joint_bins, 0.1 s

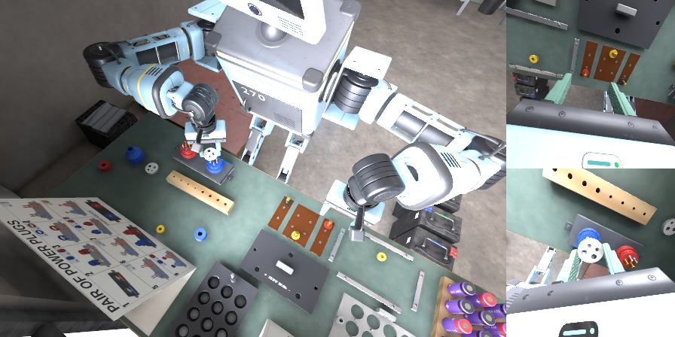R joints 120 27 -89 125 95 -90 61, 355 -66 124, 1 0 -100, 60 -80 0, 44. L joints 124 78 -84 126 -79 100 -131, 377 360 174, -1 -1 -100, 1 -100 1, 68. Torso joints 420. Base. Camera 686 270 754, -47 -25 -85, -51 86 3

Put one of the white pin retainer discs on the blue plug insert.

126 127 126 128 126 129 127 78 128 128 128 128 128 128 128 157 128 128 128 128
